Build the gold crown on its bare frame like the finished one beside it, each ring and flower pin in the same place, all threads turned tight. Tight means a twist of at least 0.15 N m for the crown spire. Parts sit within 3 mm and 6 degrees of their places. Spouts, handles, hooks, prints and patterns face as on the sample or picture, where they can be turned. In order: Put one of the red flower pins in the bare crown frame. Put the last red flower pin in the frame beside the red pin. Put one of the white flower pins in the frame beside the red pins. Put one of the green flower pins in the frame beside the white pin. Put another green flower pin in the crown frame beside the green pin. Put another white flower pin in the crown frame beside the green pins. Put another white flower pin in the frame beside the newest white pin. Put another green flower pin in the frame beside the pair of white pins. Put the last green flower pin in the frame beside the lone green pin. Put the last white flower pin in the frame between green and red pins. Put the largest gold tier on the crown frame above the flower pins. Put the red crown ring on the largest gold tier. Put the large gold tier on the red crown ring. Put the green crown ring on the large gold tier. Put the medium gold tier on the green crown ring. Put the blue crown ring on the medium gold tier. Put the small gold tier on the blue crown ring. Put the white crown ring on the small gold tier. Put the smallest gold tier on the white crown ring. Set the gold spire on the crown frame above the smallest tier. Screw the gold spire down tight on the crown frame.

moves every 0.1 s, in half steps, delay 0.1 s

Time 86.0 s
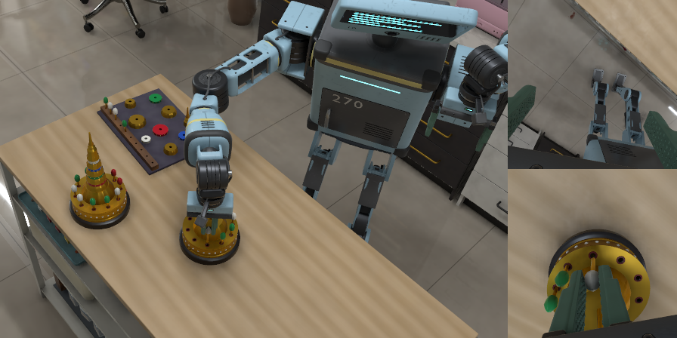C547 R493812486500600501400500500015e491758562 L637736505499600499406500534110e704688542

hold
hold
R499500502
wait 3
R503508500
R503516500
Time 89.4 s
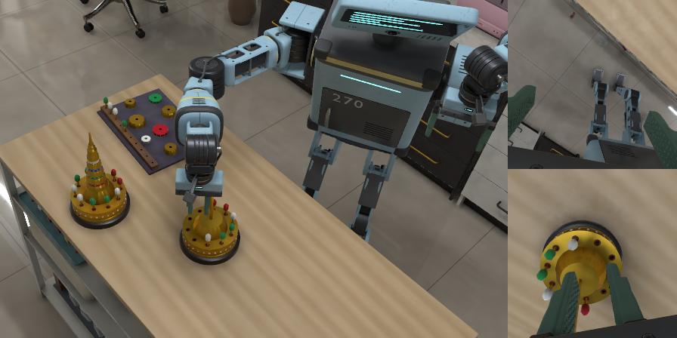C547 R484795491500600500400500500029e486750567 L637736505499600499406500534110e704687542

R426510574
R432512579
R435512581
R434514583
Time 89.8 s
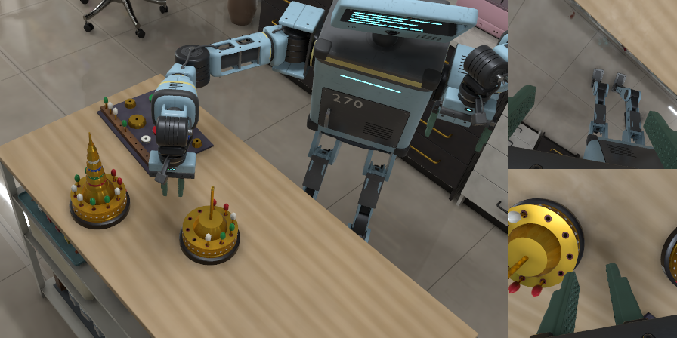C547 R468797506500600499400500500029e476752582 L637736505499600499406500534110e704687542

R435514581
R437514583
R438512581501498498500
R438512584
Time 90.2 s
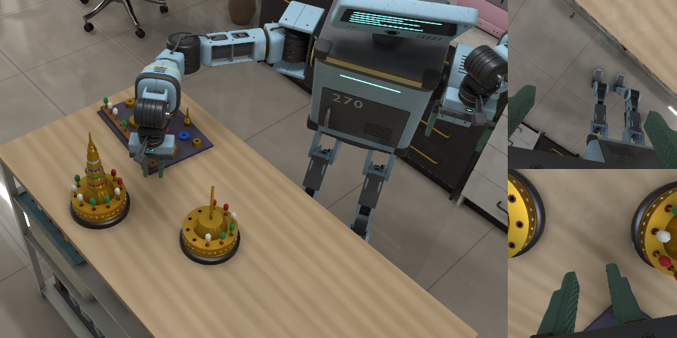C547 R453800524500600500400500500029e469753599 L637736505499600499406500534110e704687542

R441512584
R443512585
R447512589
R452512593
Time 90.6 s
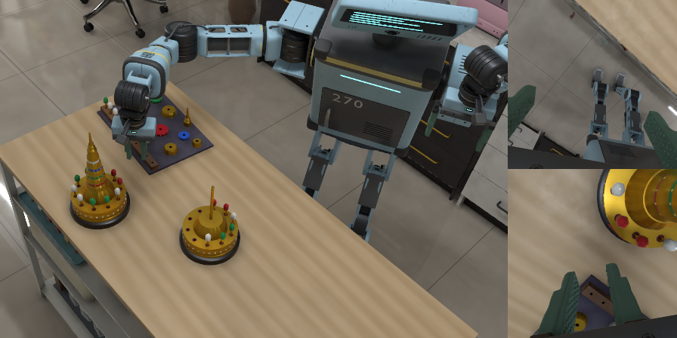C547 R440802543501600500400501499029e467754614 L637736505499600499406500534110e704687542

R456512594
R460512595
R465510596
R468510599
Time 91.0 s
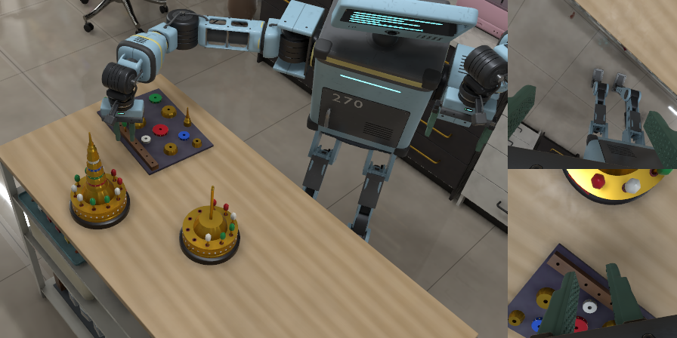C547 R430805564501600500400501499029e467754631 L637736505499600499406500534110e704687542

R469510600
R471510599
R469512603
R469512600e520498557
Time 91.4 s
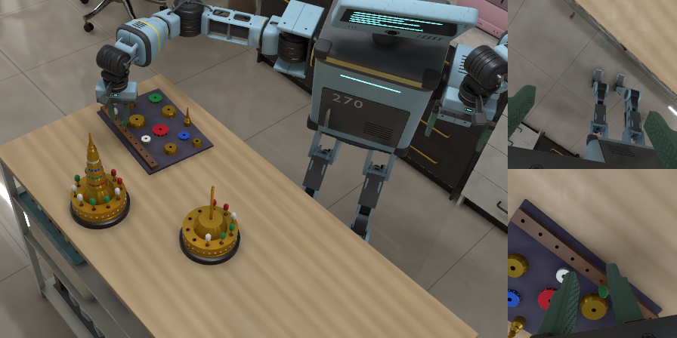C547 R423807586500600500400500499029e470753646 L637736505499600499406500534110e704687542

R471512599500498500500e519504551
R472518594
R474524583
R484534552
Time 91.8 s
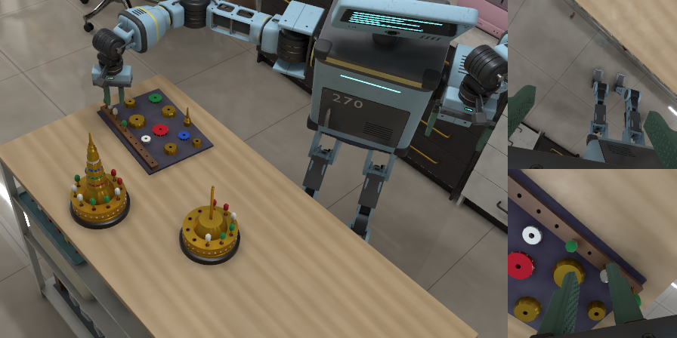C547 R416810607500600499400500498029e475753657 L637736505499600499406500534110e704687542

R493534520
R499522504
hold
hold
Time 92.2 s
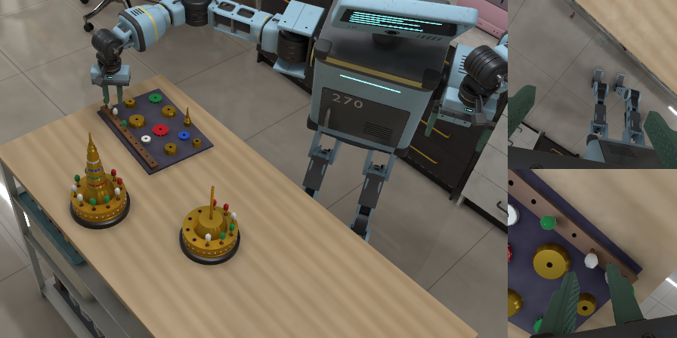C547 R414817615501600500400501498029e476753659 L637736505499600499406500534110e704687542

hold
R500512500
R501526498
R501538498
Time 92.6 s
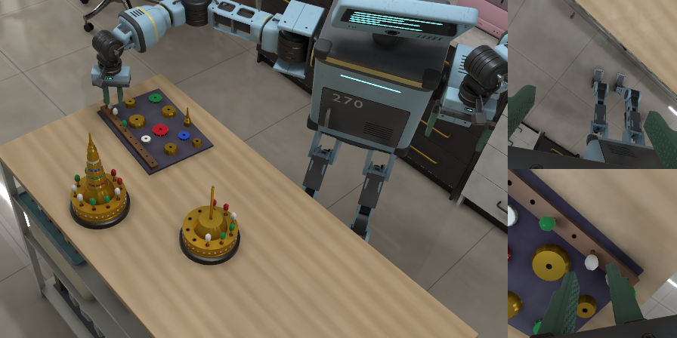C547 R414818615501600500400501498029e476753659 L637736505499600499406500534110e704687542

R501542498
R500536500
R500522500500500503500
R500510500
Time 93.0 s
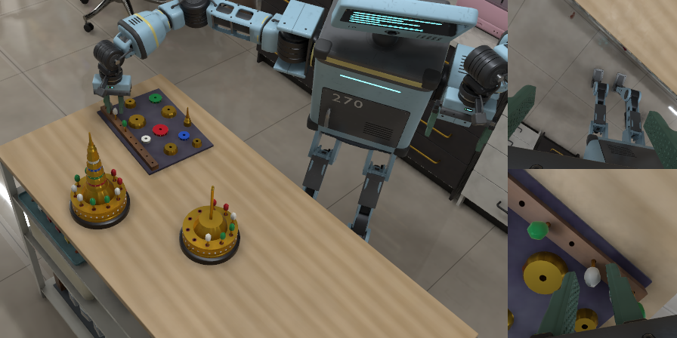C547 R414826614500600500400500498029e475753657 L637736505499600499406500534110e704687542

hold
hold
R500500500500500500471
hold
hold
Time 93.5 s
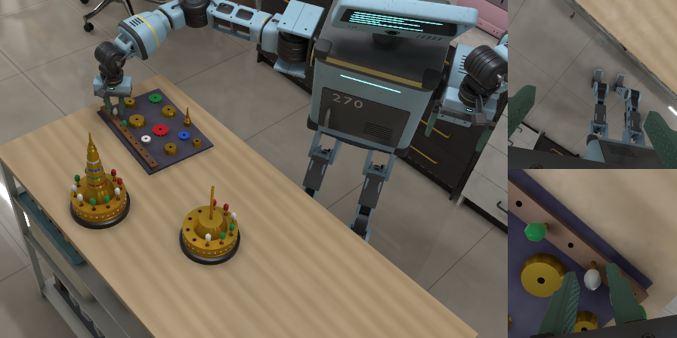C547 R414827614499600500400499498024e475753658 L637736505499600499406500534110e704687542

hold
hold
hold
R500484500
R501462498
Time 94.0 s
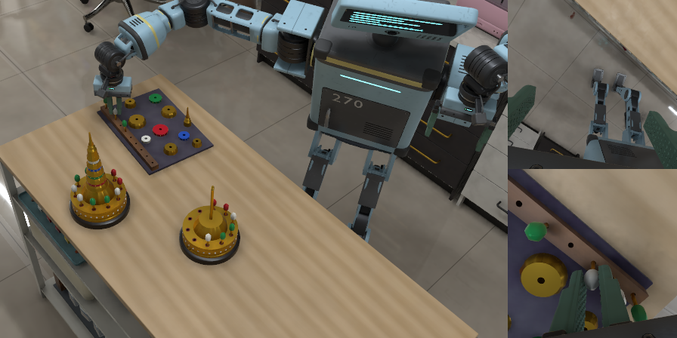C547 R414827614499600500400499498015e475753658 L637736505499600499406500534110e704687542

R504432493500502500500
R510414482500504500500
R524424457501506498500
R536444431500510497500e490504481
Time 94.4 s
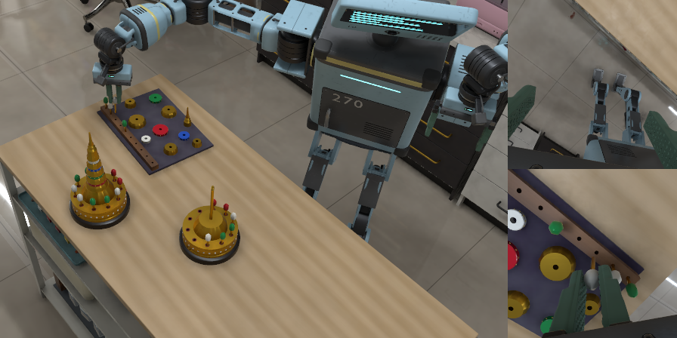C547 R416812612499600500400499501015e476752660 L637736505499600499406500534110e704687542

R543470413500514500500e485512474
R547486409500516500500e485506466
R548492404500516500500
R550498405500516497500
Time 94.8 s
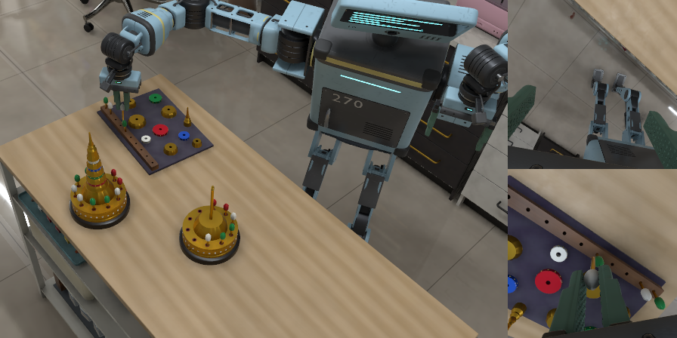C547 R426805593499600500401499511015e473753654 L637736505499600499406500534110e704687542

R550494405498516499500
R550494405500516500500
R550494405500514500500
R548492407500514500500
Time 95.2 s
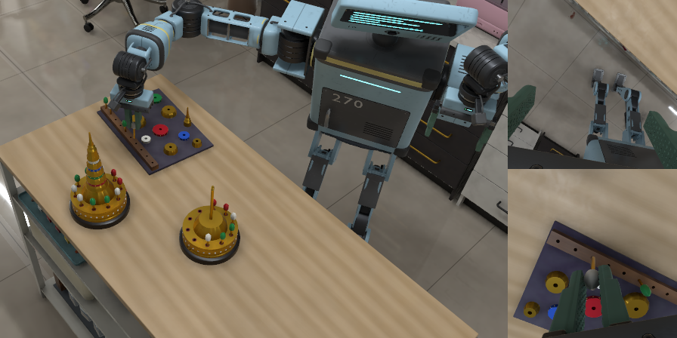C547 R437804572500600501403500523015e469753643 L637736505499600499406500534110e704687542

R548494407500516500500
R548494407498516499500
R548494407498516499500
R550492405500516500500e498496419
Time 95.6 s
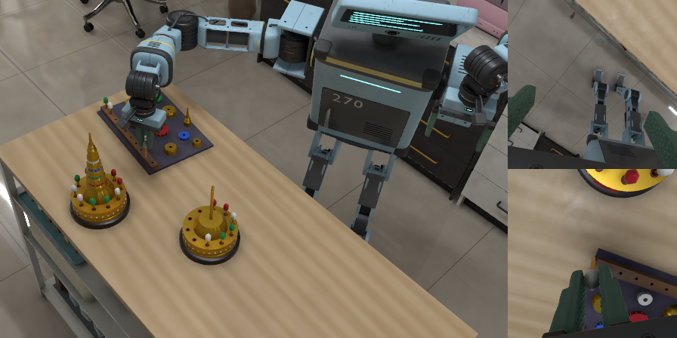C547 R448803551500600500406500534015e467755627 L637736505499600499406500534110e704687542

R547492406499514502500
R547492406499514502500
R548494407500516500500
R548494407500516500500
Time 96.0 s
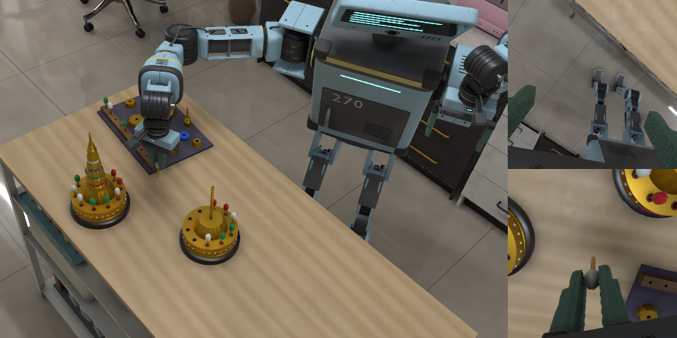C547 R458802531500600500411500545015e467754609 L637736505499600499406500534110e704687542

R550494405500514500500
R548492407500514500500
R548492407499516502500
R550494408499516502500
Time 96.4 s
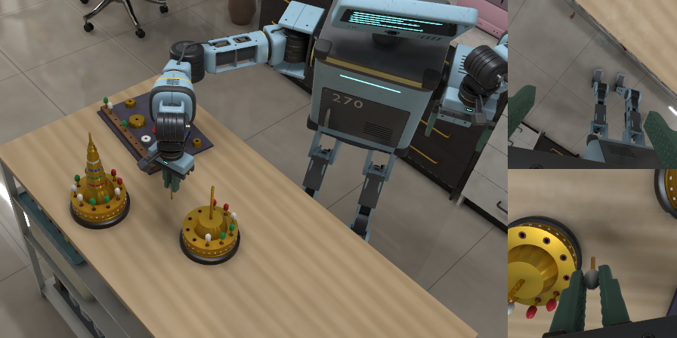C547 R469800510500600501417500555015e473754588 L637736505499600499406500534110e704687542

R556494411499516502500
R559500419500516500500
R547528448500510500500
R532556478499506502500
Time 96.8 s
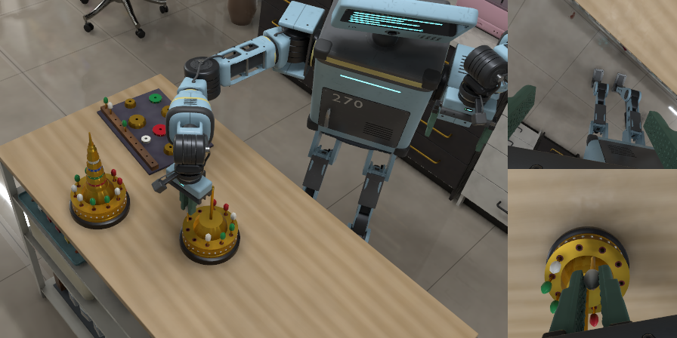C547 R482800492500600501424500565015e485753569 L637736505499600499406500534110e704687542

R514560493
R504544498498500499500e500514500
R502524501
hold
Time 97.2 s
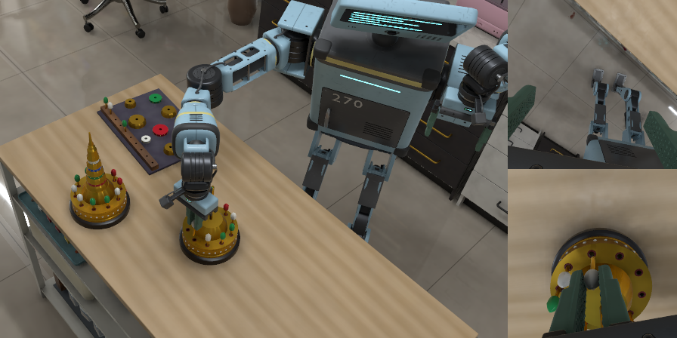C547 R484811490500600500425500566015e487758567 L636736505499600499406500534110e704687542

R500500500
hold
R500500500
R503508500
R503516500
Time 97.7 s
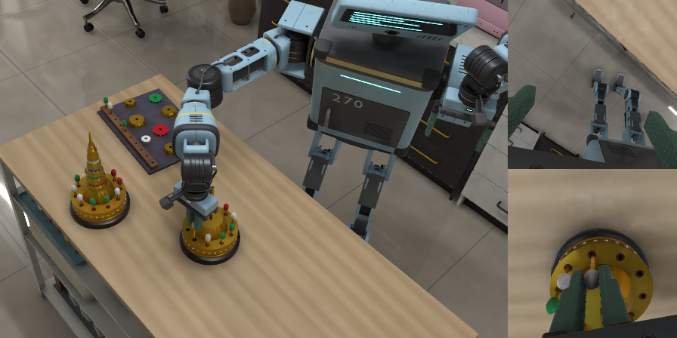C547 R485812490500600500425500566015e487758567 L637736505499600499406500534110e704687542

R501520498
R501522498
R500522500
R500520500
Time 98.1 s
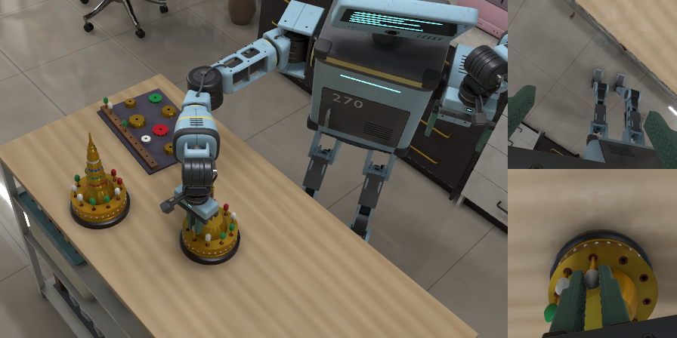C547 R485816490500600500425500566015e487760567 L637736505499600499406500534110e704687542

R500518500
R500514500
R500508500
hold
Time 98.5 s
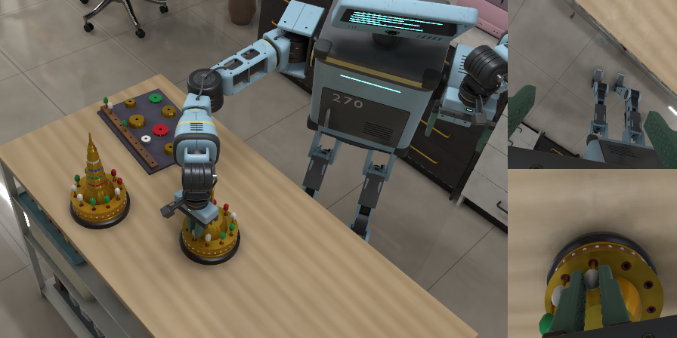C547 R485819490500600500425500566015e487761567 L637736505499600499406500534110e704687542

hold
hold
R500502500500500500511
hold
hold
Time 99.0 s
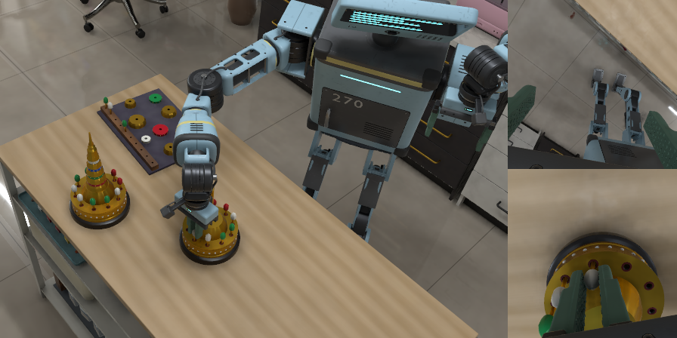C547 R485820490500600500425500566015e487762567 L637736505499600499406500534110e704687542

hold
hold
hold
R500480500
R496460502500502500500
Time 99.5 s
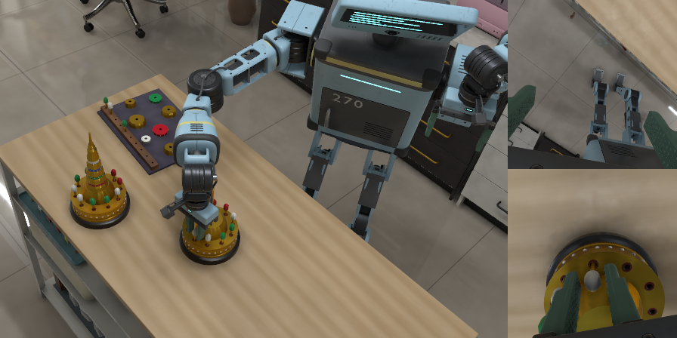C547 R485820490500600500425500566026e487762567 L637736505499600499406500534110e704687542

R481444510500506500500
R464440524501512498503
R450464552500520500500
R443494578500526500500
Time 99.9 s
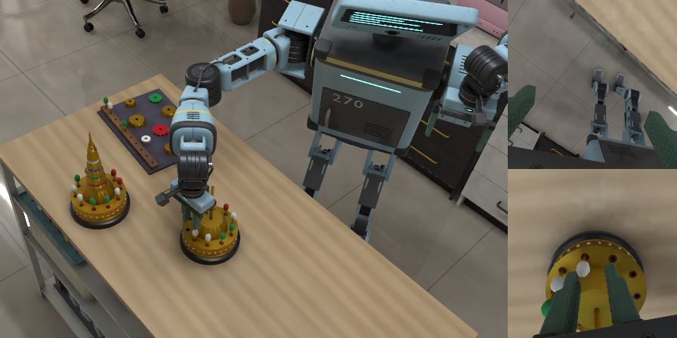C547 R481809492500600500428500569026e485757569 L637736505499600499406500534110e704687542

R445510592501528498500
R450508595501528498500
R452508596500530500500
R452508596500530500500
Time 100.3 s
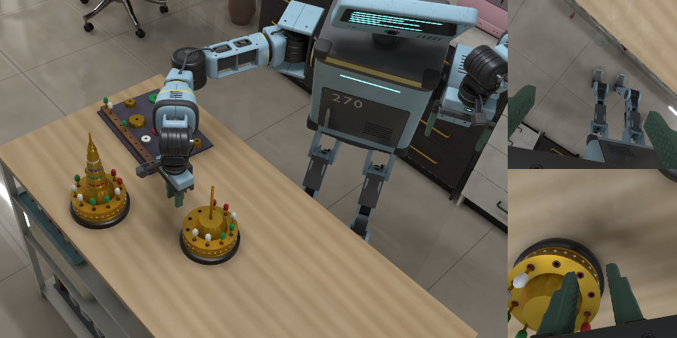C547 R469809511500600500444500583029e474757587 L636736505499600499406500534110e704687542

R452508596501528498500
R452510596501528498500
R453510594500528500500
R452508596500528500500
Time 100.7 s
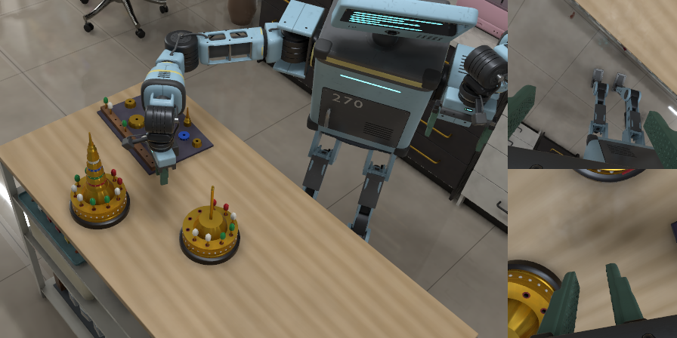C547 R458811532500600500464500593029e468758608 L637736505499600499406500534110e704687542

R452508596501528498500
R452508596501528498500
R453508594500528500500
R452508596500528500500
